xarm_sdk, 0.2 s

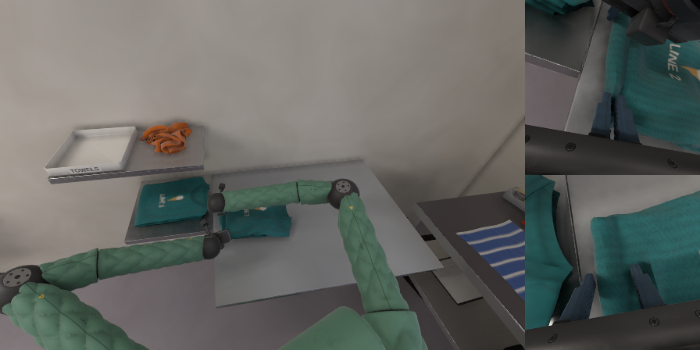R 837 229 26, 58 0 -82, 5 -100 3, 48. L 683 224 28, 73 -16 -67, 5 -96 28, 6. Base. Camera 33 123 966, 73 -9 -67, -10 -99 2
right.set_servo_cartesian([837.3, 229.0, 26.4, 178.1, -35.3, 3.8])
right.set_gripper_position(368)
left.set_servo_cartesian([683.1, 223.6, 27.9, 156.9, -43.6, 19.4])
left.set_gripper_position(48)
base.move(0.0, 0.0, 0.0)

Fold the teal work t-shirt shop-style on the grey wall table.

right.set_servo_cartesian([837.2, 230.3, 23.6, 174.9, -35.3, 5.7])
left.set_servo_cartesian([683.2, 224.0, 26.0, 157.3, -43.5, 19.1])
left.set_gripper_position(35)
base.move(-0.2, 0.1, 0.0)
